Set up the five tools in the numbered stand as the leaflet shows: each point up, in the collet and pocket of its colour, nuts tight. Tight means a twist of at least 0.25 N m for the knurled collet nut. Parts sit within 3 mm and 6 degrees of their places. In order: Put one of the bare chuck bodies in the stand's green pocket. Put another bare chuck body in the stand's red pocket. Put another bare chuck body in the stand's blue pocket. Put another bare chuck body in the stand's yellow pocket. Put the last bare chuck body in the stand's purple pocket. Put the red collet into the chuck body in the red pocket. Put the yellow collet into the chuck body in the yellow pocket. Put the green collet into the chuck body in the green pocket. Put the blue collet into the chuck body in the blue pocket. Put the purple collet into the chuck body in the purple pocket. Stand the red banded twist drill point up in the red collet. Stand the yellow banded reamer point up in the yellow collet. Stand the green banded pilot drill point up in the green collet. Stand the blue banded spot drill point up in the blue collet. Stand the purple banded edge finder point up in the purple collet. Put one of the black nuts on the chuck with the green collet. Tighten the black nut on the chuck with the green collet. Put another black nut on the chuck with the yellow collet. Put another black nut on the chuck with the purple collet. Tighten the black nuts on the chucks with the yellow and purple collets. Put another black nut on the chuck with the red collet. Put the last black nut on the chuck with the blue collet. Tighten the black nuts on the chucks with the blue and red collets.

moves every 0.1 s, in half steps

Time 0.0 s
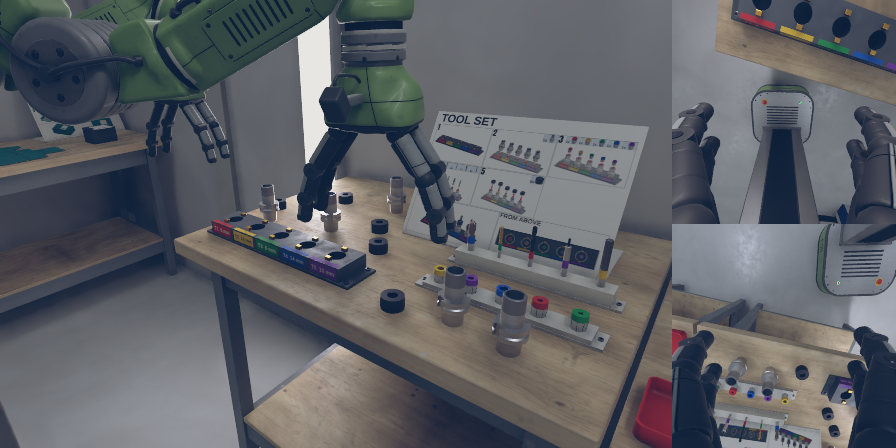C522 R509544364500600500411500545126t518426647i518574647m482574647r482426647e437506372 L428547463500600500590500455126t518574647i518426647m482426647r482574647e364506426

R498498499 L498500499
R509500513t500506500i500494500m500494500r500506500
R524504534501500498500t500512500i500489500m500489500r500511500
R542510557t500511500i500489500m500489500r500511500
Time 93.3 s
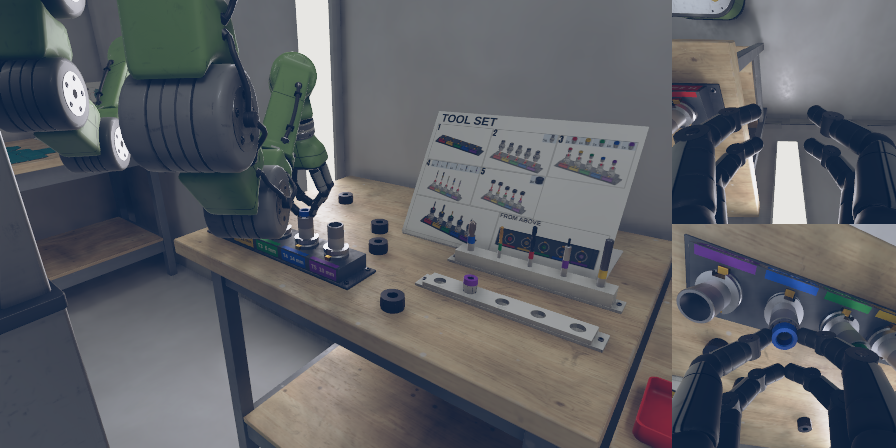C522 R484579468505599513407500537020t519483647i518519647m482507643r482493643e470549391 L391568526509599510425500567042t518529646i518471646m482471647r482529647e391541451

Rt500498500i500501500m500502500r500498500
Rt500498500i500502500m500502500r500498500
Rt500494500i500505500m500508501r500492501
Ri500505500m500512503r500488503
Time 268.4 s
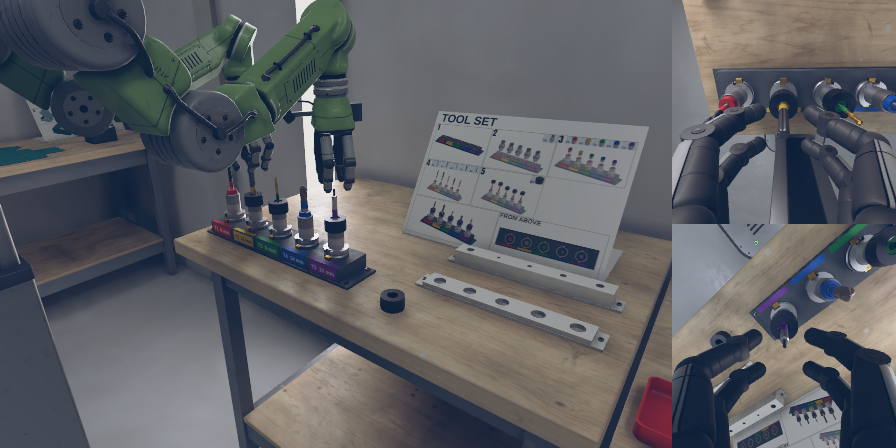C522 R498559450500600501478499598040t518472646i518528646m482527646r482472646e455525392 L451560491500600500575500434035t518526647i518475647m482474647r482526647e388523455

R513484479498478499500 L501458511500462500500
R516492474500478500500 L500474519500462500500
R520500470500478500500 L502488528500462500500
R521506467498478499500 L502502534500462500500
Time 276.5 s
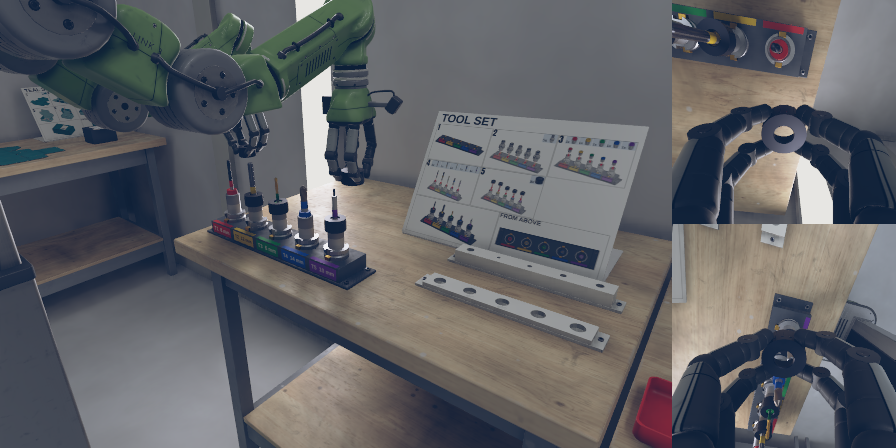C522 R505557450500600500459500409018t519483646i518517645m482517645r482483645e457514392 L444559520501600500415500553021t519518646i518481646m482484645r482517645e394524468

R446492540500462500500 L476474455499460502500
R443492537502462501500 L478476457498462499500
R439492536502462501500 L479480460498462499500
R439494534502460501500 L481484461499462502500
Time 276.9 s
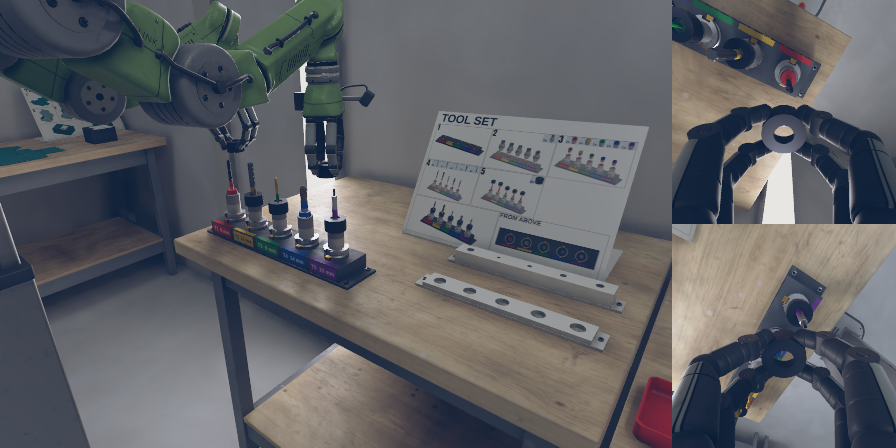C522 R493555458500600499487499401018t519483646i518517645m482517645r482483645e455512394 L439554511501600500404501526021t519518646i518481646m482484645r482517645e388520461

R445502529502460501500 L482492465499462502500
R451510523502462501500 L484500470500462500500
R466518515500470500500i501480492m501479491r501520491 L489508480498468499500i501523490m501519492r501481492
R483520507500478500500i501480492m501479491r501520491 L495512488498476499500i501523490m501519492r501481492e492502491
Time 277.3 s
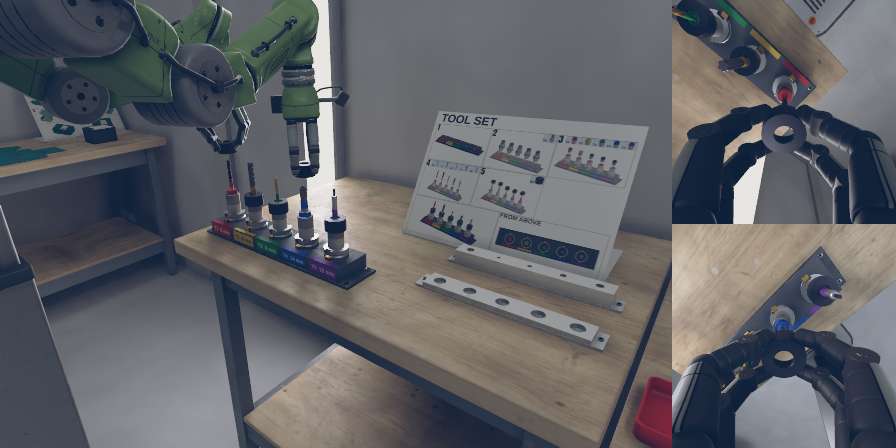C522 R483557464501600500514500401018t519483646i518517645m482517645r482483645e453513395 L436554505500600500400500500021t519518646i518481646m482484645r482517645e384519456

R493514502501488503500i501480492m501479491r501520491 L497508495i501523490m501519492r501481492
Ri501480492m501479491r501520491 Li501523490m501519492r501481492
Rt499515493i501480492m501479491r501520491 L499498497500500500500i501523490m501519492r501481492
Ri501480492m501479491r501520491 L499498497i501523490m501519492r501481492
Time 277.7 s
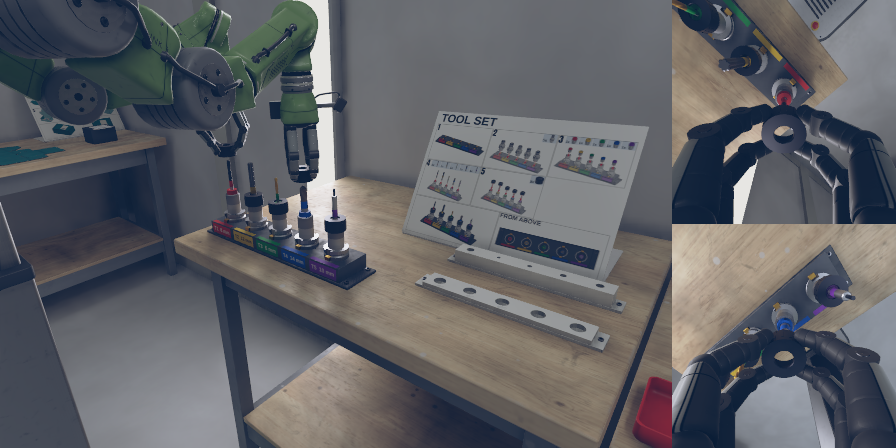C522 R482559464499600500519500402018t519483646i518517645m482517645r482483645e453514395 L436555505500600500400500494021t519518646i518481646m482484645r482517645e383519455

Ri501480492m501479491r501520491 Li501523490m501519492r501481492
Ri501480492m501479491r501520492 Li501523490m501519492r501481492
R499500497i501480492m501479491r501520492 Li501523490m501519492r501481492
R499500496i502480492m501479491r501520492 Li501523490m502519492r501481492
Ri502480492m502479491r502520492 Li502523490m502518492r502481492
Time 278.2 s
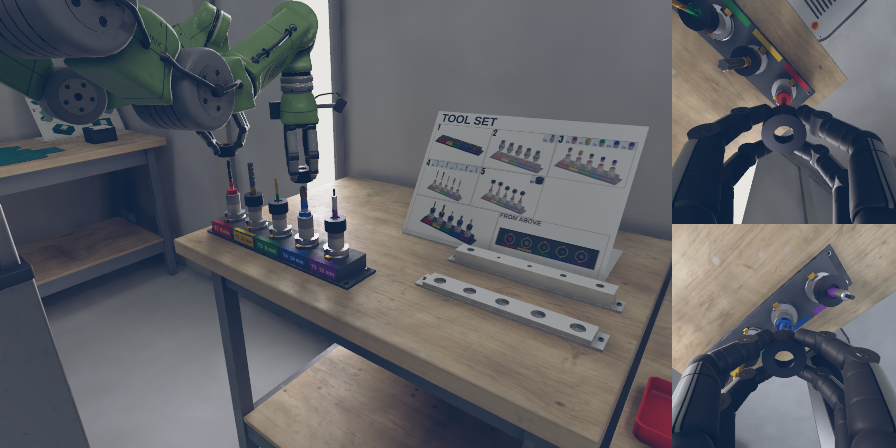C522 R482560464499600500519500402018t519484645i518517645m482517645r482483645e453514394 L436555505500600500400500494021t519518646i518481646m482484645r482517645e383519455

Ri502480492m502479491r502520492 Li502523490m502518492r502481492
Ri502480492m502479491r502520492 Li502523490m502518492r502481492
Ri502480492m502479491r502520492 Li502523490m502518492r502481492
R500502500i502480492m502479491r502520492 L499498497500486500500t499484493i502523490m502518492r502481492
R500508500i502480492m502479491r502520492e501504503 L499498497500464500500i502523490m502518493r502481493e500492500
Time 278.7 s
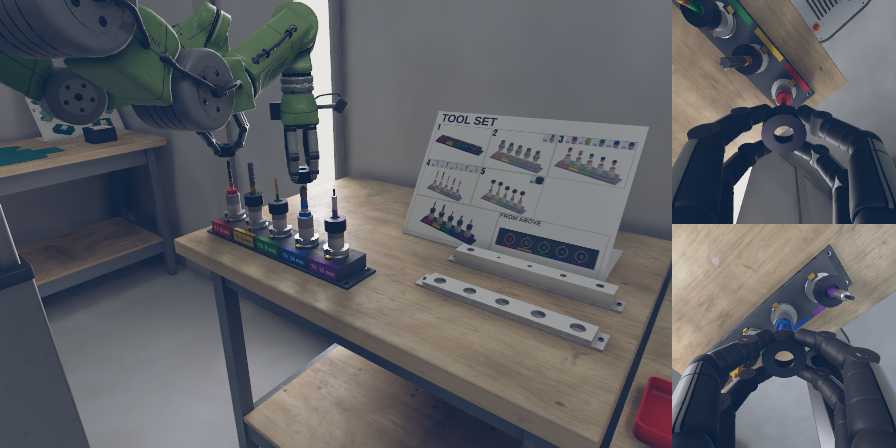C522 R482560464499600500519500402018t519484645i518517645m482517645r482483645e453514394 L436555505500600500401500487021t519518646i518481646m482484645r482517645e383519455

R500518500i502480492m502479491r502520492e500506500 L501498498500448500500i502523490m502518493r502481493e499486497
R498524499i502480492m502479491r502520491 L498498499502442501500i502523490m502518493r502481493
R499536497i502480492m502479491r502520491 L499504497500454500500i502523490m502519492r502481492
R499546497i502480492m502479491r502520491 L499510497500478500500i502523490m502519492r502481492
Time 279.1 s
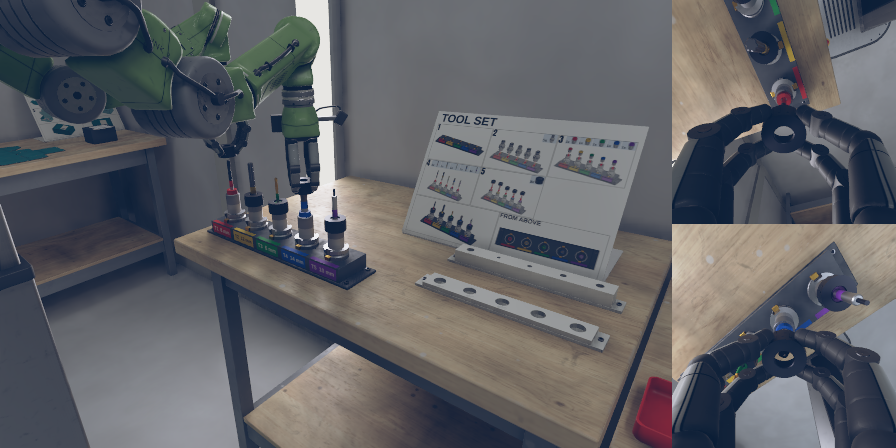C522 R482567464499600500519500402018t519484645i518517645m482517645r482483645e453516394 L436556505500600500411500454021t519518645i518481646m482483645r482517646e383518455

R499552497i502480492m502479491r502520492 L498516499i502523490m502519492r502481492
R499554497501500498500i502480492m502479491r502520492 L498524499i502523490m502519492r502481492
R498546499i502480492m502479491r502520492 L498534499i502523490m502519492r502481492
R498532499i502480492m502479491r502520492 L499542497i502523490m502519492r502481492
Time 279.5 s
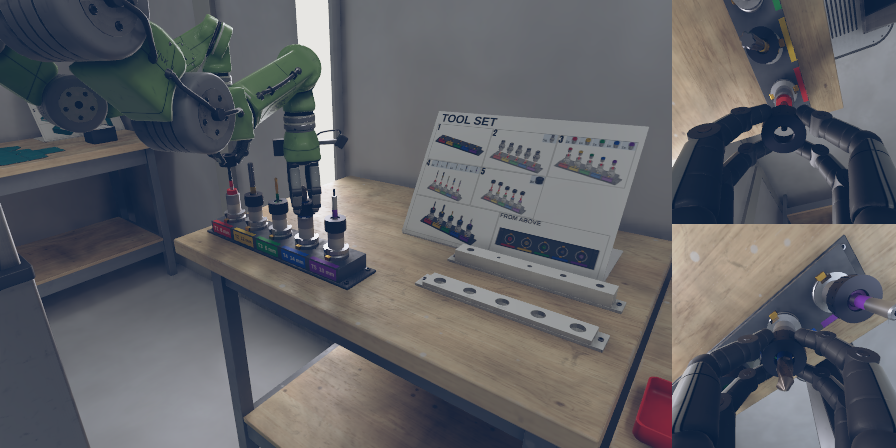C522 R482578464500600500519500402018t519484645i518517645m482517645r482483645e453520393 L436562505500600500412500453021t519518645i518481646m482483645r482517646e383522455

R499518497i502480492m502479491r502520491 L499550497i502523490m502519492r502481492
R499506497i502480492m502479491r502520491 L499552497i502523490m502519492r502481492
Ri502480492m502479491r502520491 L499550497i502523490m502519492r502481492
R501500498i502480492m502479491r502520491 L501548498i502523490m502519492r502481492
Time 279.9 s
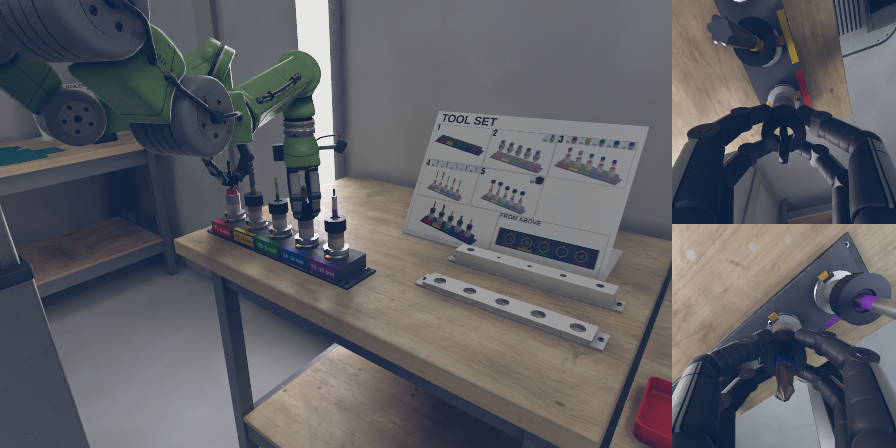C522 R482579464500600500519500402018t519484645i518517645m482517645r482483645e453521393 L436573505500600500412499453021t519518645i518481646m482483645r482517646e381528454

Ri502480492m502479491r502520492 L501540498i502523490m502519492r502481492
Rt499514494i502480492m502479491r502520492 L498528499i502523490m502519492r502481492
Ri502480492m502479491r502520491 L498518499i502523490m502519492r502481492
Ri502480492m502479491r502520491 Li502523490m502519492r502481492
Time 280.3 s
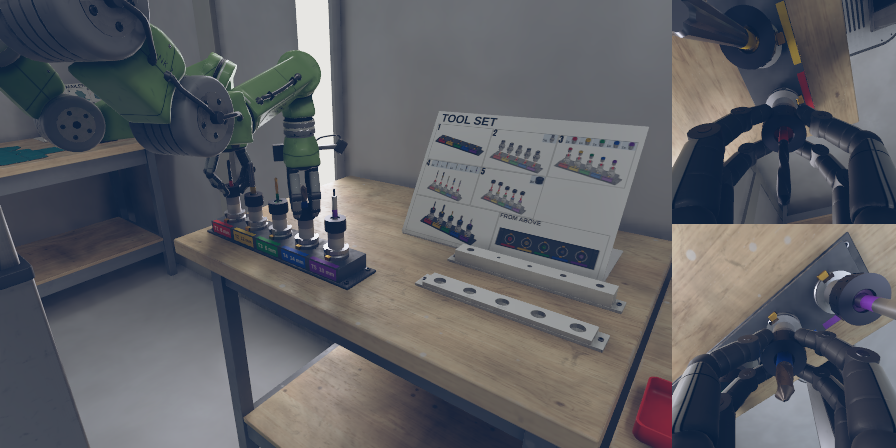C522 R482579464500600500519500402018t519484645i518517645m482517645r482483645e453521393 L436579505500600500412500453021t519518646i518482646m482484645r482517646e381530453

Ri502480492m502479491r502520491 Li502523490m502518492r502481492
Ri502480492m502479491r502520491 Li502523490m502518493r502481492
Ri502480492m502479491r502520491 Li502523490m502518493r502481492
R501500498500522500500i502480492m502479491r502520491 L499500497501524498500i502523490m502518493r502481492
R501500498500564500500i502480492m502479491r502520491 L499500497501568498500i502523490m502518493r502481492
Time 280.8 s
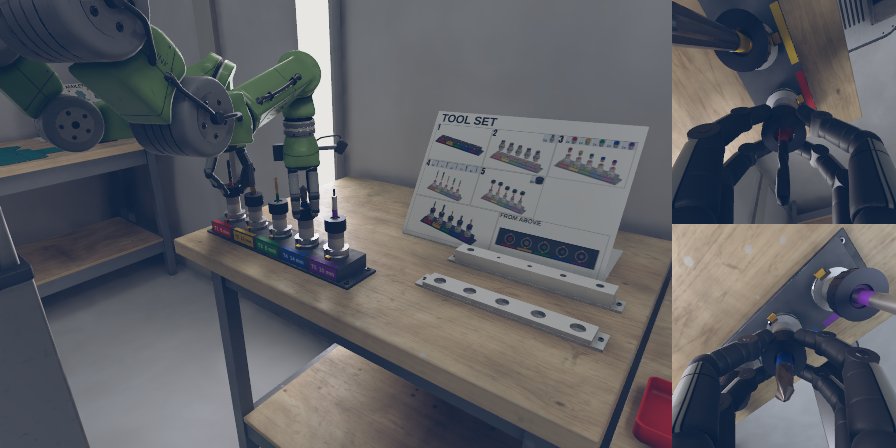C522 R482579464500600500507500400018t519483645i518517645m482517645r482483645e453521393 L436579505501600500406501465021t519518645i518481646m482483645r482517645e380530453

R501500498500596500500i502480493m502479491r502520492 L501500498500600500500i502523490m502518492r502481492
R501500498500606500500i502480492m502479490r502520491 L501500498500610500500i502523490m502519492r502481492
R501500498500608500500i502480492m502479491r502520492 L499500497500612500500i502523490m502518492r502481492
R501500498500608500500i502480492m502479491r502520492 L499500497502612501500i502523490m503518492r502481492
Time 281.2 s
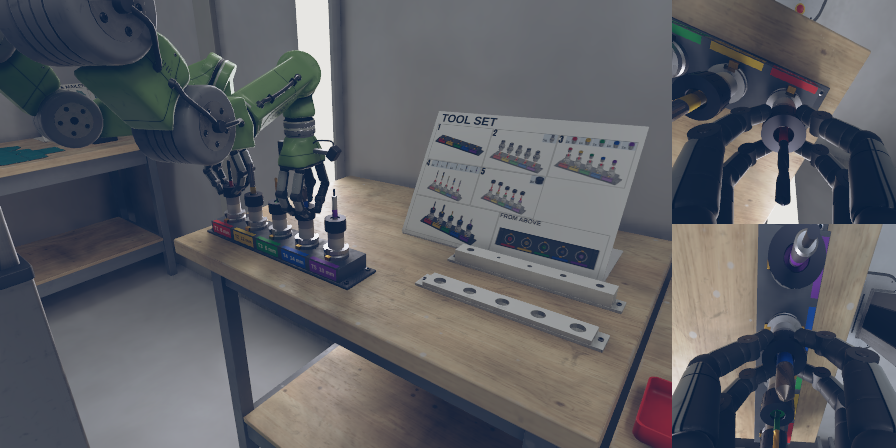C522 R482579464500600500436500423018t519484645i518517645m482517645r482483645e453524393 L436579505500600500410500543021t519518645i518481646m482483645r482517645e380529453

R501500498500606500500i502480492m502479491r502520492 L499500497502612501500i502523490m503518492r503482492
R499500497500608500500i502480492m502479491r502520492 L499500497500612500500i503523490m503518492r503481492
R499500497500608500500i502480492m502479491r502520492 L499500497500612500500i503523490m503518492r503481492
R499500497500606500500i502480492m502479491r502520492 L498500499500612500500i503523490m503518492r503481492
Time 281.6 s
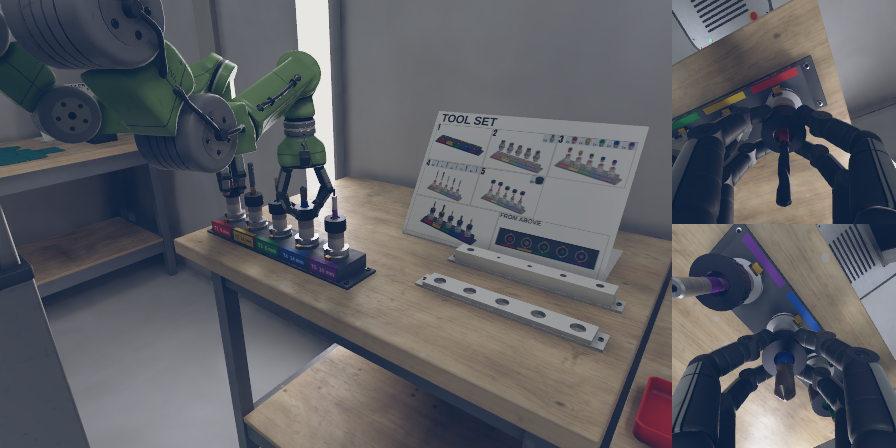C522 R482579464500600500400500491018t519483645i518517645m482517645r482483645e453526393 L436579505500600500470500595021t519518645i518481646m482483645r482517645e380526453

R499500497500606500500i502480492m502479491r502520492 L498500499500612500500i503523490m503518492r503482492
R498500499500606500500i502480492m502479491r502520492 L498500499500612500500i503523490m503518492r503482492
R500500500500606500500i502480492m502479491r502520492 L498500499501612498500i503523490m503519492r503482492
R500500500500606500500i502480492m502479491r502520492 L498500499501612498500i503523490m503519492r503482492
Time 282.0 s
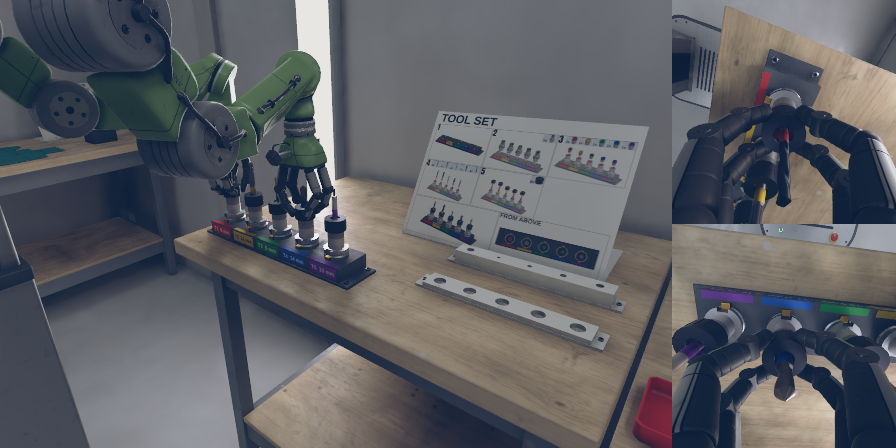C522 R482579464500600500423500563018t519483645i518517645m482517645r482483645e453529394 L436579505500600500549500587021t519518645i518481646m482483645r482516645e380524452

R498500499500608500500i502480492m502479491r502520492 L498500499502612501500i503523490m503519492r503482492
R500500500500608500500i502480492m502479491r502520492 L498500499502612501500i503523490m503519492r503482492e498482499
R501500498500606500500i502480492m502479491r502520492 L498500499500612500500i503523490m503519492r503482492
R500500500500606500500i502480492m502479491r502520492 L497500501500612500500i503523490m503519493r503482493
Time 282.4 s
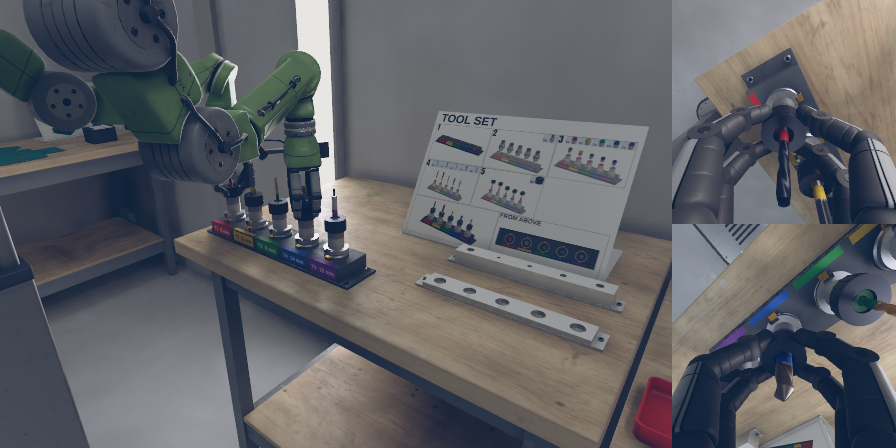C522 R482579464500600500490500599018t519483645i518517645m482517645r482483646e453530394 L436579504500600500597500524021t519518645i518481646m482483645r482517645e380521452

R500500500500606500500i502480492m502479491r502520492 L497500501501612498500i503523490m503519493r503482493
R500500500500606500500i502480492m502479491r502520491 L500500500501612498500i503523490m503518493r503482493
R500500500500608500500i503480492m502479491r503520491 L499500502500612500500i503523489m503518492r503481492
R500500500500608500500i503480492m502479491r503520491 L499500502500612500500i503523490m503519492r503481492
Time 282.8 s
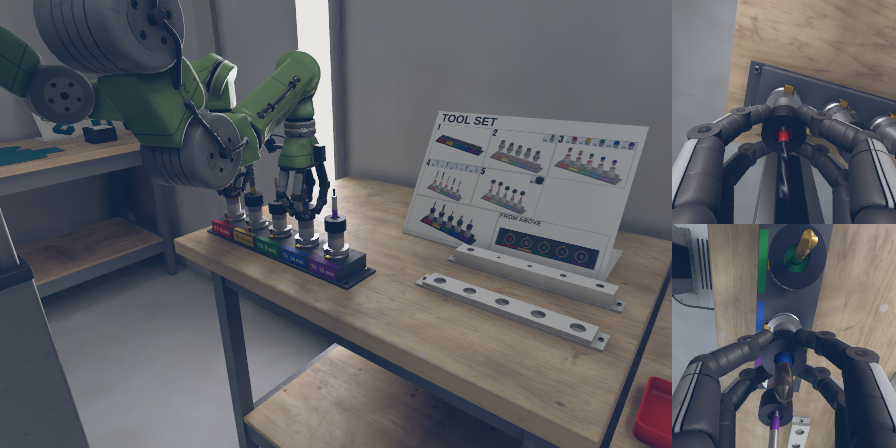C522 R482579464500600500563500578018t519483645i518517645m482517645r482483646e453532395 L436579504500600500584500445020t519518645i518482645m482484646r482517645e380518452

R500500500500582500500t499508497i501490496m501489496r501510496 L499500502500612500500i503523490m503518492r503481492
R500500500500542500500t500501500i500500501m500499500r500501500 L500500500501612498500i503523490m503518492r503481492
R499498497t500499500i500501500m500501500r500499500 L500500500501586498500t499492497i502512496m502509497r502490497
Rt500499500i500502500m500502500r500499500 L500498500500544500500t500501500i500501500m500501500r500499500
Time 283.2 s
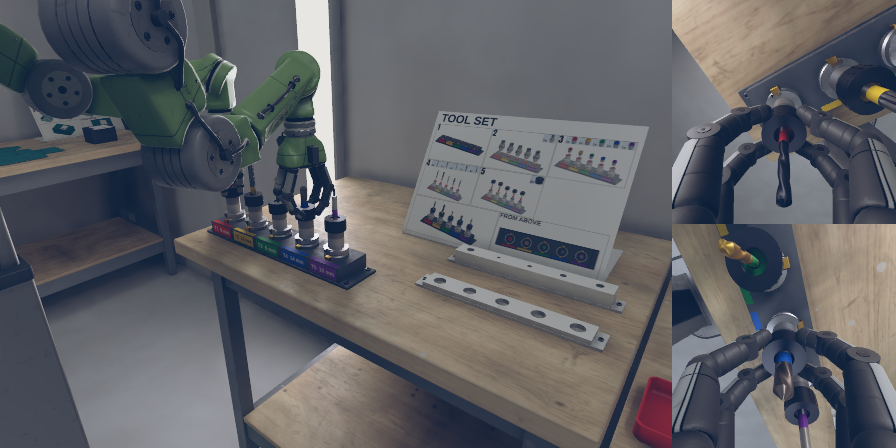C522 R482579464500600500582500557022t519481646i518519646m482519646r482482646e453533395 L436579505500600500530500405022t519519646i518481646m482483646r482517646e379516452

R499498497500476500500t500498500i500502500m500502500r500499500 Li500499500m500499500r500501500
R499498497500434500500t500498500i500502500m500502500r500498500 L502496501t500501500i500499500m500498500r500501500
R499498497501404498500t500495500i500505500m500505500r500494500 L501496498500476500500t500501500i500498500m500498500r500501500
R499500497500394500500t500494500m500506500r500493500 L501496498503434499500t500502500i500498500m500497500r500502500
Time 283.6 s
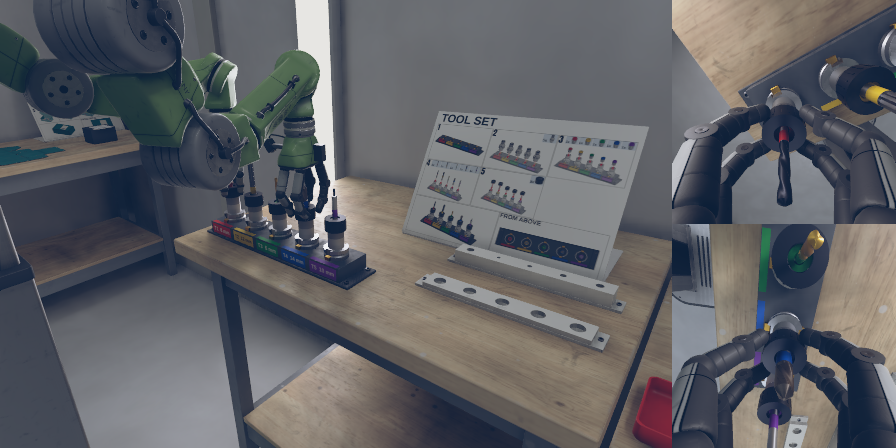C522 R482579464500600500545500590030t519477646i518523646m482523646r482478646e453532394 L436579505500600499539500408027t519521646i518479646m482480646r482520646e380516452

R498500499500392500500i500504500r500495500 L500496500503404499500t500502500i500497500m500497500r500503500
R498498499500392500500t500498500i500502500m500502500r500498500 L501498498500394500500
R499498497500392500500 L501498498500392500500t500500499i500499500r500502499
R499498497500394500500 L501498498500392500500
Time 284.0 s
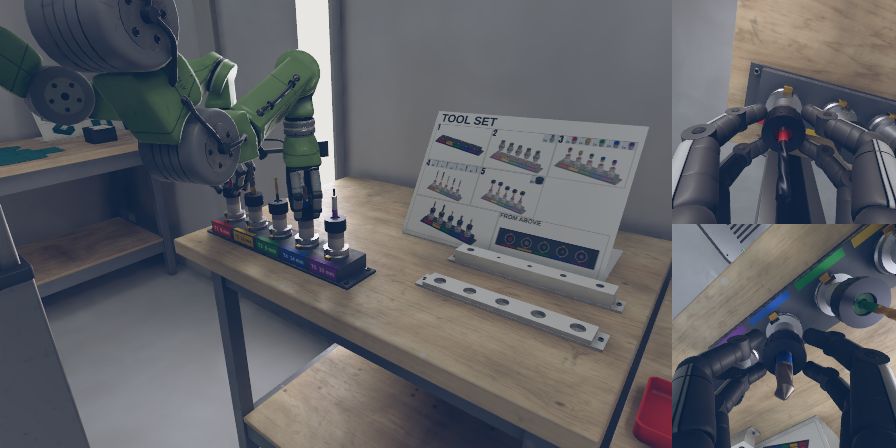C522 R482579464500600500468500595036t519474646i518526646m482526646r482474646e453531394 L436579505500600500592500462030t519523645i518477646m482478646r482522646e379518452

R499500497500394500500 L499500497500392500500m500499500r500501500
R498500499500392500500 L498500499500392500500t500501501i500499500m500498500r500501501
R498498499500392500500e499498502 L499500497500392500500e501506503
R499498497500392500500 L498498499500394500500t500502501m500498500r500501500
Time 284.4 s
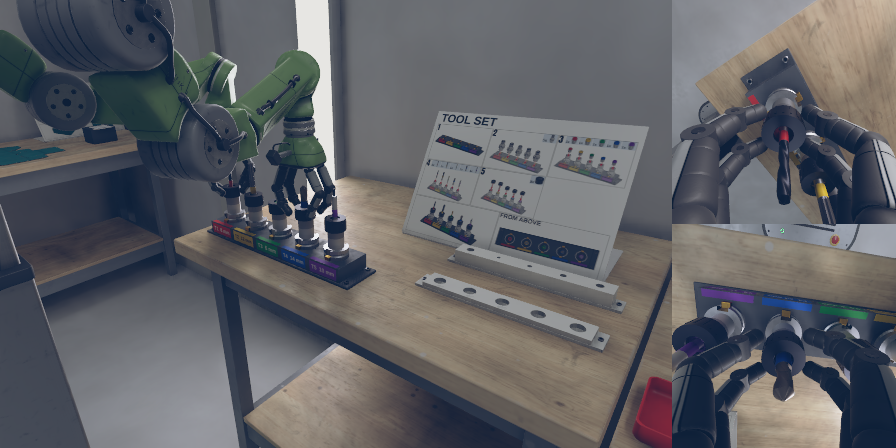C522 R482579464500600500410500544036t519474646i518526646m482526646r482474646e453529394 L436579505500600500592500539032t519523646i518476646m482476646r482524646e380521452

R501498498500394500500 L499498497500394500500i500499500r500501500
R501500498500394500500 L500498500500392500500
R499500497502392501500 L499500497500392500500t499501500r500501500
R499500497502392501500 L499500497500394500500
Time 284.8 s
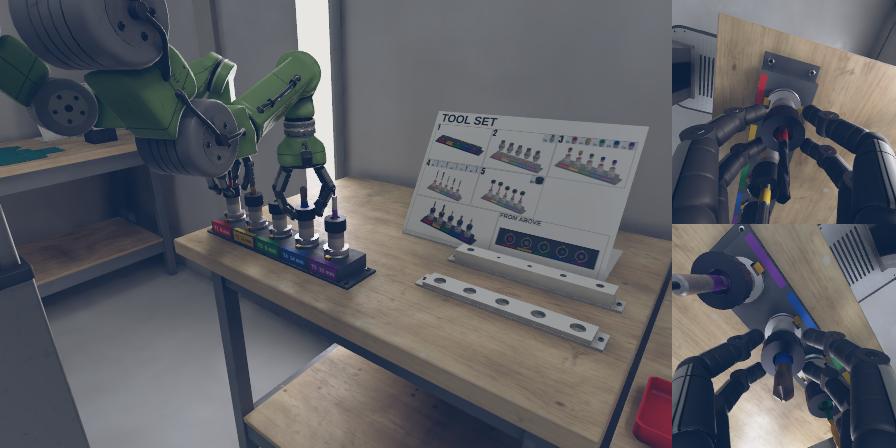C522 R482579464499600500405499468036t519474646i518526646m482526646r482474646e453528393 L436579505500600500538500593034t518525646i518475646m482475646r482525646e380523452

R500498500501392498500 L499500497500394500500
R499498497501394498500 L500498500500392500500i500499500m500499500
R498498499500394500500 L501498498500392500500
R499500497500392500500 L499500497500392500500
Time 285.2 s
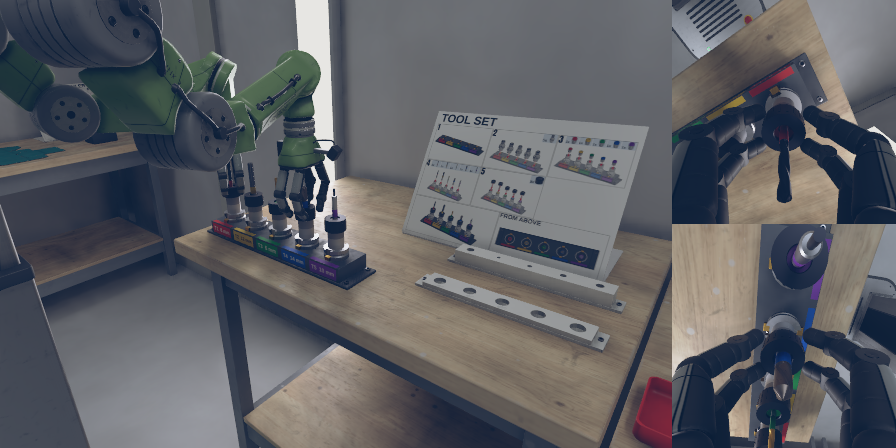C522 R482579464500600500456500410036t519474646i518526646m482526646r482474646e453526393 L436579505500600501461500592035t518525646i518475646m482475646r482525646e380526452

R500500500500392500500 L499500497498394499500
R499498497500394500500 L498500499498394499500
R499498497500394500500 L498498499500392500500
R499498497502392501500 L498498499500392500500
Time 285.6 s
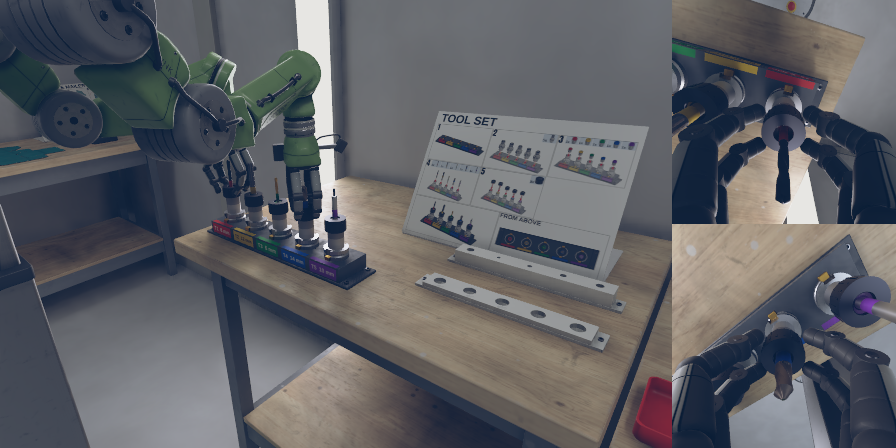C522 R482579464500600499532500405036t519474646i518526646m482526646r482474646e453524393 L436579505500600500407500538035t518525646i518474646m482474646r482525646e380528453

R499500497502392501500 L499498497500392500500
R499500497500394500500 L499500497500394500500
R498498499500392500500 L501500498500394500500
R500498500500392500500 L501500498500394500500
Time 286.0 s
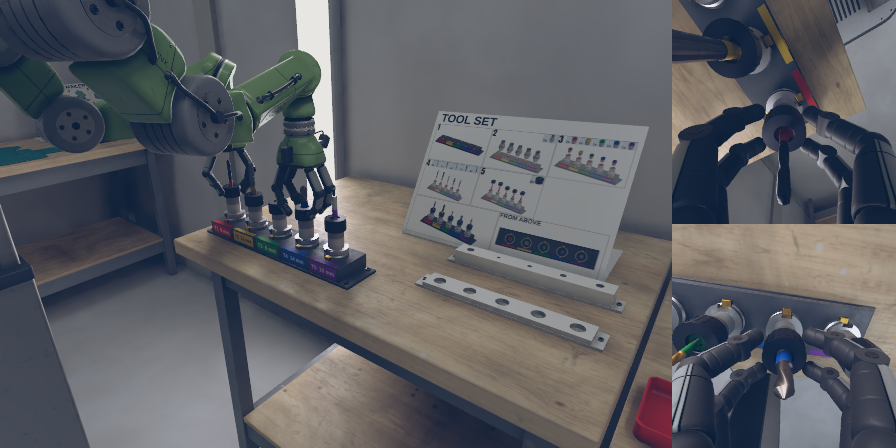C522 R482579464500600499590500456036t519474646i518526646m482526646r482474646e453521393 L436579505500600500408500461035t518525646i518474646m482474646r482525646e380531453

R500500500502394501500t500505500i500495500m500496500r500505500 L498498499500392500500
R499500497502392501500t500510500i500490500m500490500r500510500 L498498499500392500500
R499498497500416500500t500511500i500489500m500489500r500511500e499466497 L499498497500394500500t500496500i500505500m500505500r500495500e501506503
R501498498501458498500t500501500i500499500m500499500r500501500 L499498497500394500500t500490500i500510500m500510500r500490500
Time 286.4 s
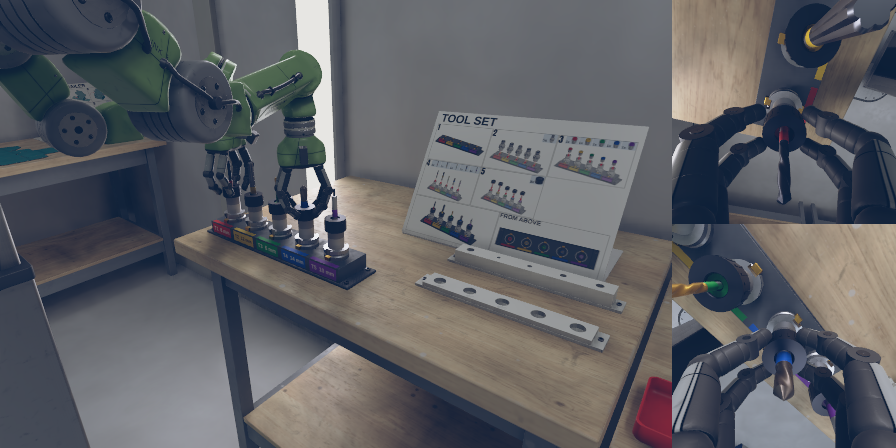C522 R482579464500600500598500521022t519482647i518520647m482519647r482481647e453517393 L436579505500600500462500407031t518523646i518476646m482477646r482523646e381533453

Rt500503498i500493497m500495497r500506497 L499500497500416500500t500489500i500511500m500511500r500489500
R499500497t499508495i500485493m500487494r500514493 L498500499500458500500t500499500i500502500m500502500r500498500
Rt499509496r500514494 Lt500495497i500509496m500509496r500492496
Rt499509496i500485494m500487495r500513495 Lt500488494i500518492m500518492r500483492
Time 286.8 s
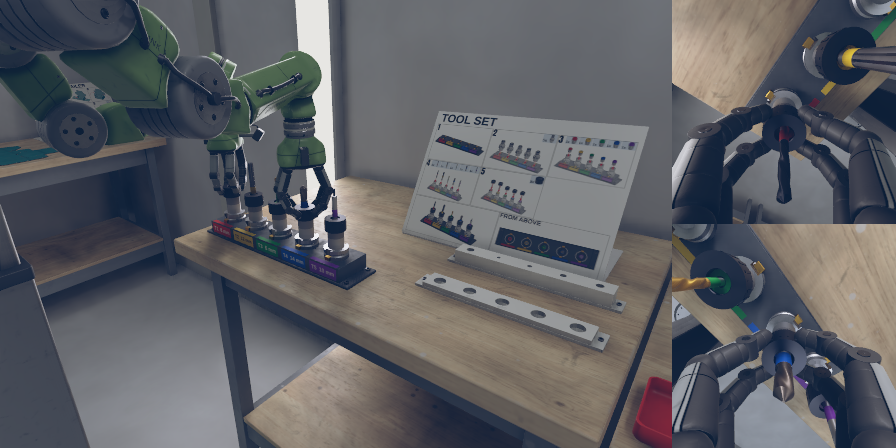C522 R482579464500600500597500522020t519482645i518518645m482517645r482483645e453516393 L436579505500600500490500401022t518520646i518482646m482482646r482518646e381533453

Rt500508497i500488495m500490496r500511496 Lt500484493i500521490m500521490r500479490
Li500519492m500519492
Lt500491497i500512496m500511496r500487495
R498494499 L501496498
hold
L501496498
Rt499509496i500485494m500487495r500514495 Lt499490496i500515494m500514495r500484494
Rt499511496i500483493m500485494r500516494 Lt499488495i500517492m500516493r500482492
R499494497500508500500t499513495i500480492m500482493r500518493 L501496498500506500500t499487494i500520491m500518492r500480491
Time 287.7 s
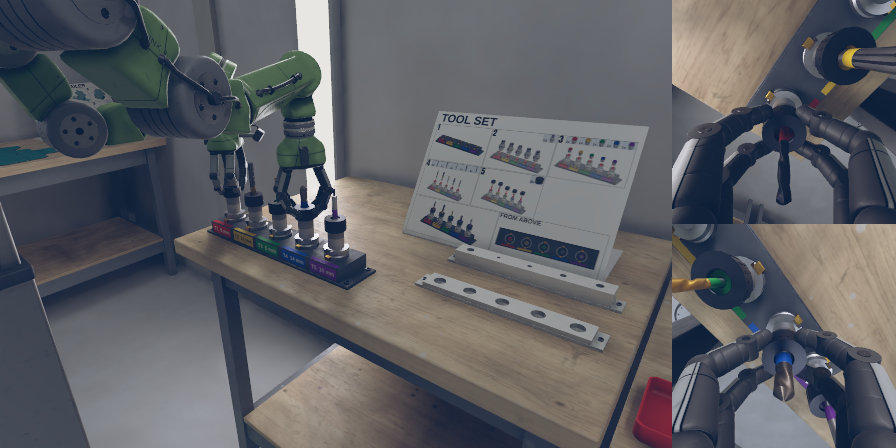C522 R482579464500600500598500522020t519483645i518518645m482517645r482483645e452516392 L436579505500600500489500401020t519518645i518482645m482483645r482518645e381533453

R499494497500546500500t500510496i500484494m500486495r500514494 L501496498500546500500t500489496i500516494m500515494r500483494
R499494497500588500500t500507497i500488495m500490496r500510496 L499496497501588498500t500488495i500518492m500517493r500481492
R498496499500608500500t500508497i500487495m500488496r500512496 L499496497501610498500t500490496i500516494m500515494r500483494
R498496499500614500500t499510496i500484493m500486494r500514494 L499496497500614500500t499488495i500518492m500517493r500481492
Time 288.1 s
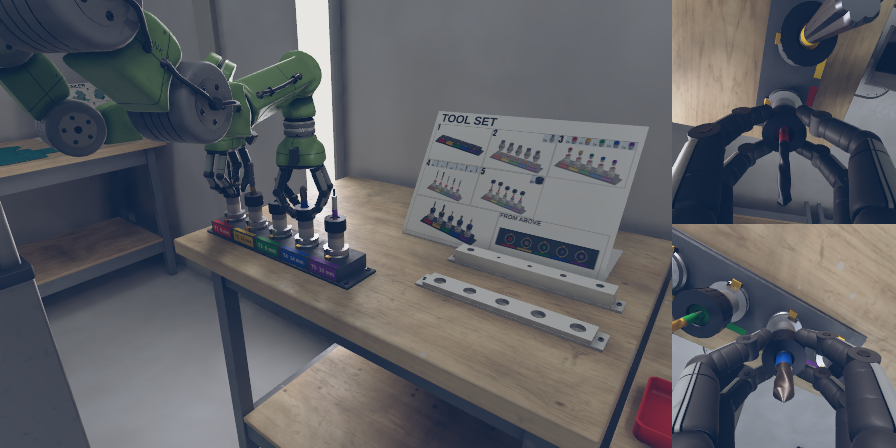C522 R482579464500600499595500470020t519483645i518518645m482517645r482483645e453518393 L436579505500600500441500419019t519518645i518482645m482483645r482518645e381532453

R499496497500614500500t499512495i500482492m500483493r500517493 L501496498500614500500t499487494i501519491m501518492r501479491
R501496498501614498500i500481492m500482493r500518493 L499496497500614500500
R500494500501614498500 L499496497500614500500t499487495i501519492m501518492r501479491
R499494497500614500500m500483493 L499496497500614500500i501519492m501518492r501480491
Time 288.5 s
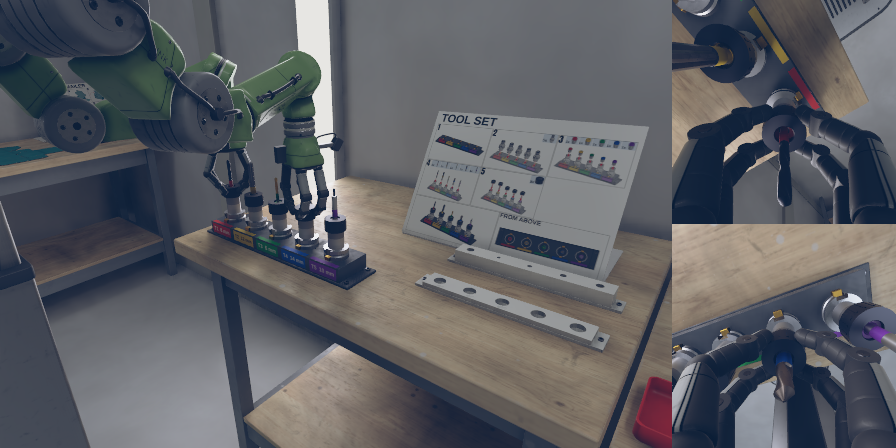C522 R482579464500600500542500409019t519483645i518517645m482517645r482483645e453521393 L436579505500600500401500490019t519517645i518483645m482483645r482517645e380531453

R499496497500614500500r500518492 L499496497500614500500
R499496497500614500500 L499496497501616498500
R499496497500614500500 L499496497501614498500
R499496497500614500500 L499496497500614500500
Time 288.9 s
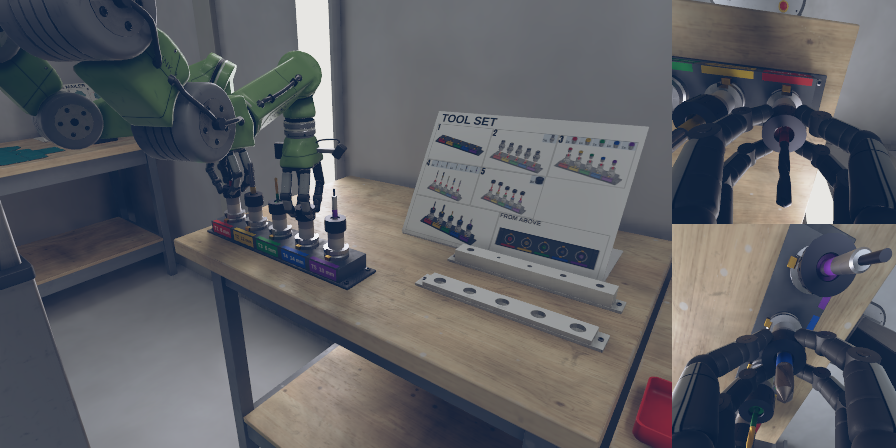C522 R482579464500600500461500408019t519483645i518517645m482517645r482483645e453523393 L436579505500600500425500567019t519517645i518482645m482483645r482517645e380529453

R499496497500616500500 L499496497500614500500
R499496497500614500500 L499496497500614500500
R499494497498614499500 L499496497500614500500
R499496497498614499500 L499496497500614500500
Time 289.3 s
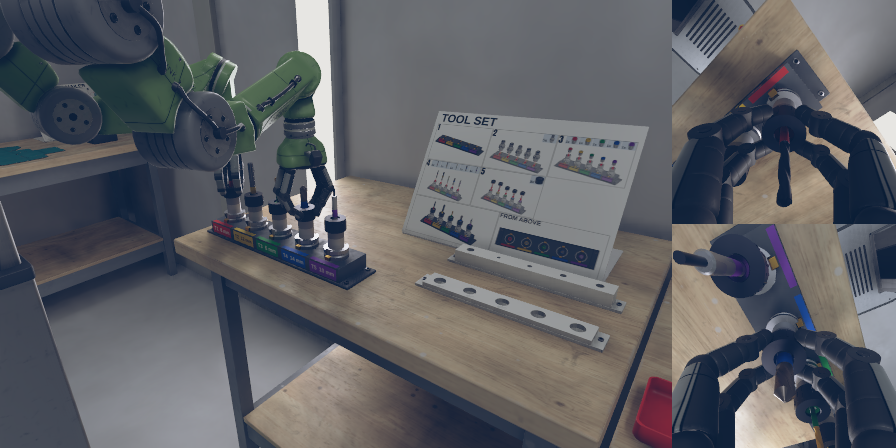C522 R482579464500600500406500467019t519483645i518517645m482517645r482483645e453526393 L436579505500600499499501600019t519517645i518482645m482483645r482517645e380527453

R499496497500614500500 L498496499501614498500
R499496497500614500500 L498496499501614498500
R499496497500614500500 L499496497501614498500
R499496497500614500500 L501496498500616500500
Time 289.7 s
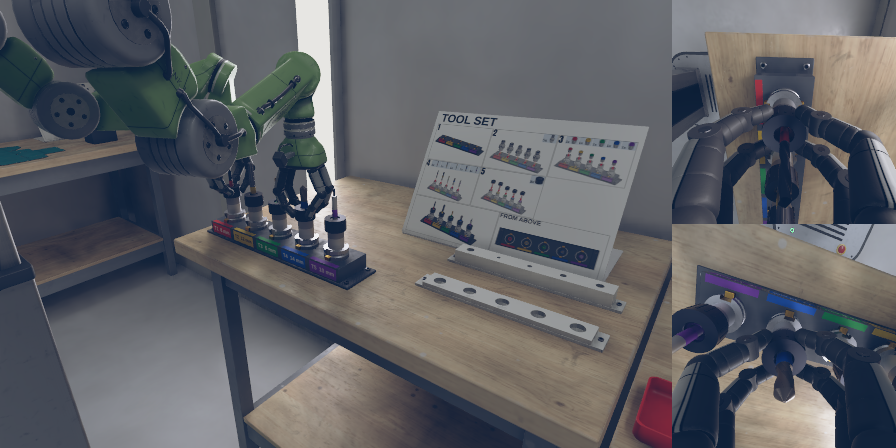C522 R482579464500600500412500548019t519483645i518517645m482517645r482483645e453528393 L436579505500600499573500568019t519517645i518482645m482483645r482517645e380524452

R499496497500614500500 L501496498502616501500
R499496497500614500500 L499496497503614499500i501520492m501518493r501480492
R499496497500614500500 L499496497501612498500i501520492m501518493r501480492
R499496497500614500500 L498496499500614500500i501520492m501518493r501480492
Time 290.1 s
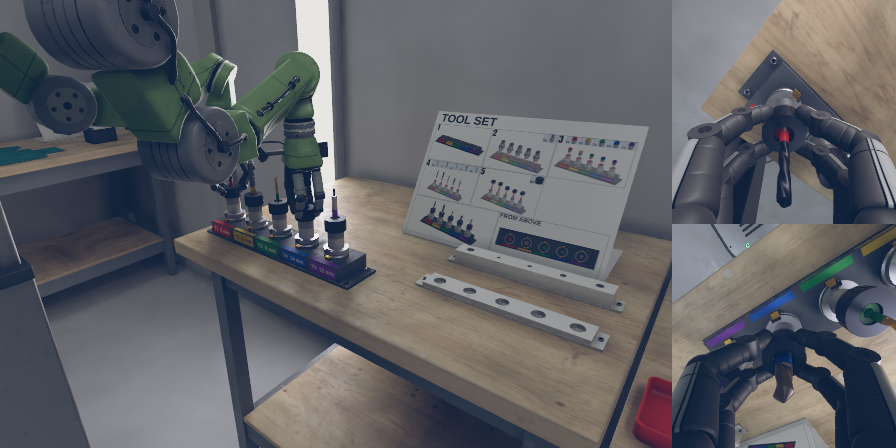C522 R482580464500600500476500597019t519483645i518517645m482517645r482483645e453530394 L436579505500600500600500491019t519517645i518482645m482483645r482517645e379522452

R499496497502614501500 L500496500500614500500i501520492m501518492r501480492
R499496497502614501500 L501496498500614500500i501520492m501518492r501480492
R498496499500614500500 L499496497500614500500i501520492m501518492r501480492
R498494499500606500500t500509496i500486495m500487495r500513495 L499496497501606498500t499491496i501515494m501514494r501485494
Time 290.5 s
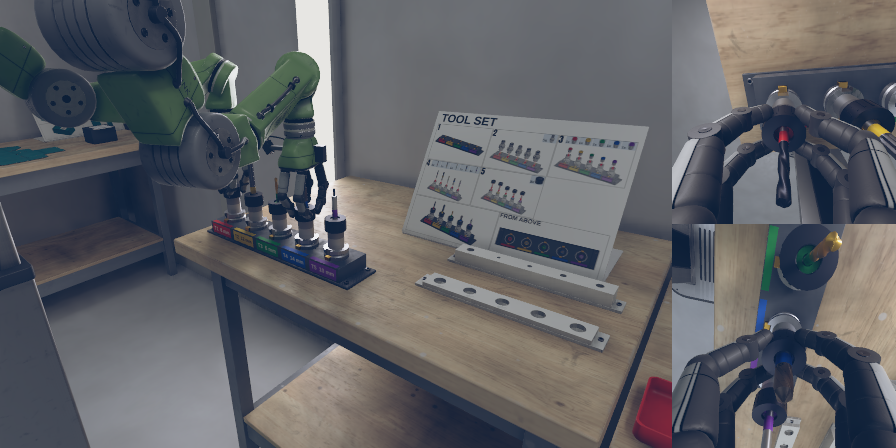C522 R482580464500600500556500583019t519483645i518517645m482517645r482483645e453532394 L436579505500600500560500420019t519517645i518482645m482483645r482517645e380519452

R499494497500568500500t500503499i500495499m500495499r500505499 L499496497501568498500t500497498i500505498m500505498r500495498
R499494497502526501500t500499500i500501500m500501500r500499500 L499494497500526500500t500501500i500499500m500499500r500501500
Rt500499500i500501500m500501500r500499500 Lt500501500i500499500m500499500r500501500
R498496499500492500500t500498499i500502499m500502499r500499499 L501496498500494500500t500501500i500499500m500499500r500501500
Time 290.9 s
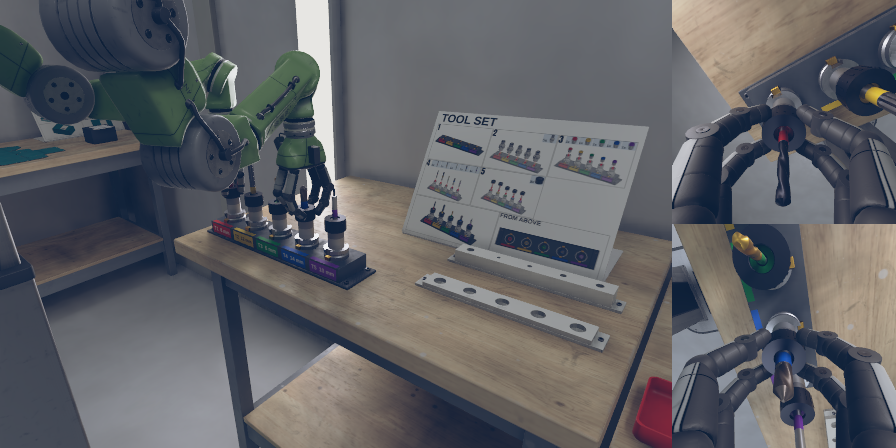C522 R482579464500600500578500562023t519481645i518520646m482519646r482481646e453533394 L436579505500600500533500406023t519519645i518480646m482481646r482519646e379518452

R498498499500456500500t500498500r500498500 L500498500500456500500t500502500i500498500m500498500r500502500
R499500497500416500500t500497500i500502500m500503500 L498498499500416500500t500503500i500497500m500497500r500503500
R499500497500396500500i500502500r500499499 L499500497500396500500r500503500
R499500497500394500500t500499500r500499499 L499500497500394500500
